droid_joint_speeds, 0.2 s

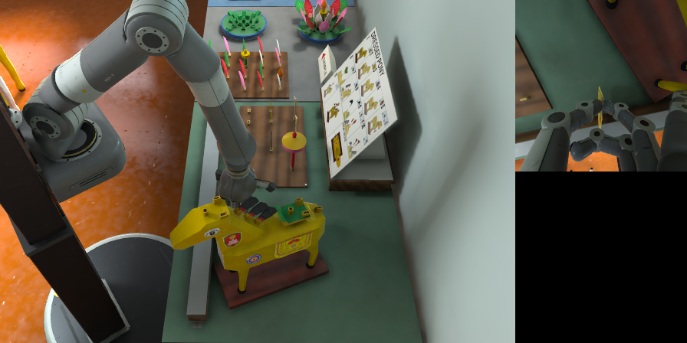R joints 46 42 9 126 -32 16 127, 388 -248 96, 0 0 -100, -80 -60 0, 0, tips 0 -9 174, 30 120 162, 0 10 176, -30 -25 119. Torso joints 825. Base. Camera -23 -949 1266, 35 52 -78, 82 -57 -1

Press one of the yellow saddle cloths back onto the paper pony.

[-0.02, -0.07, 0.02, 0.05, 0.01, 0.03, -0.01, 1.00, 0.000, 0.000, 0.000, 0.000, -0.008, 0.007, 0.000, 0.000, 0.000, 0.000, 0.000, 0.000, 0.001, 0.000, 0.000, 0.00]
